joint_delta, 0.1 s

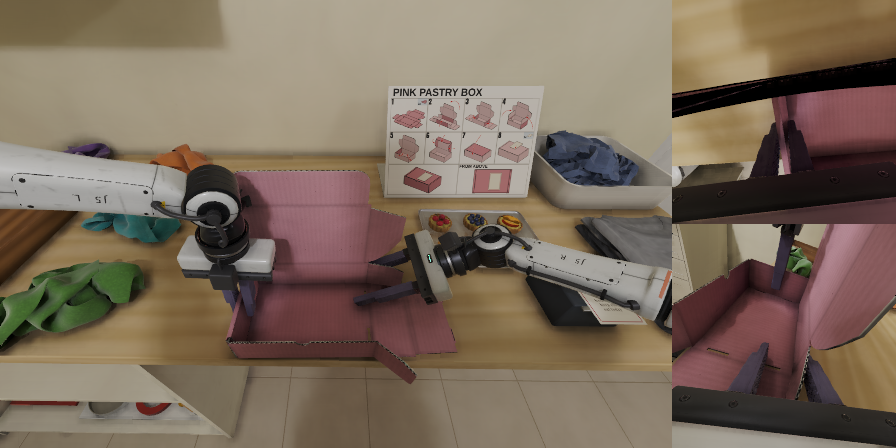R joints 63 45 -89 84 -39 45 -99, 477 -45 23, -1 88 -47, 99 9 14, 50. L joints 104 36 -118 110 -87 72 -108, 418 173 40, 0 8 -100, 1 -100 -8, 13. Torso joints 370. Base. Camera 151 0 504, 73 1 -68, 1 -100 0

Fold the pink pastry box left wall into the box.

R497496485500480488501500 L502490496493498512504497 T499 B500500500
